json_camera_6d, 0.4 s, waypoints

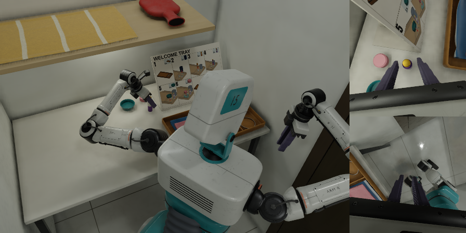R 437 118 1187, -18 70 69, -12 68 -72, 25. L -133 -76 1565, 32 42 85, 68 52 -52, 55. Base. Camera 1085, 3 -73 -69
{"right": {"position": [0.437, 0.118, 1.187], "rotation": [0.977, 0.210, 0.040, -0.117, 0.680, -0.724], "gripper": 0.025}, "left": {"position": [-0.133, -0.076, 1.565], "rotation": [0.653, -0.748, 0.119, 0.684, 0.516, -0.515], "gripper": 0.055}, "base": [0.000, 0.000, 0.000]}

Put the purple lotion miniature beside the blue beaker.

{"right": {"position": [0.437, 0.118, 1.187], "rotation": [0.977, 0.211, 0.040, -0.117, 0.680, -0.724], "gripper": 0.025}, "left": {"position": [-0.132, -0.071, 1.571], "rotation": [0.651, -0.750, 0.115, 0.685, 0.516, -0.514], "gripper": 0.015}, "base": [0.000, 0.000, 0.000]}
